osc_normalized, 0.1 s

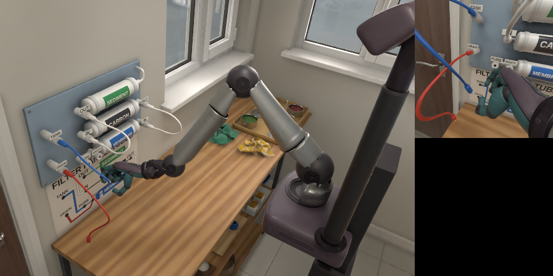R 633 321 275, 35 56 -75, 91 -1 42, 17, tips 17 24 106, 17 70 108, 6 43 74, -10 41 66, -21 39 59. Camera -39 939 1108, 38 -73 -57, -85 -51 9

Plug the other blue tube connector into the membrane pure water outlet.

[0.002, 0.046, -0.008, 0.009, -0.008, 0.000, 0.63, 0.000, 0.000, 0.000, 0.000, 0.000, 0.000, 0.000, 0.000, 0.000, 0.000, 0.000, 0.000, 0.000, 0.000, 0.000]
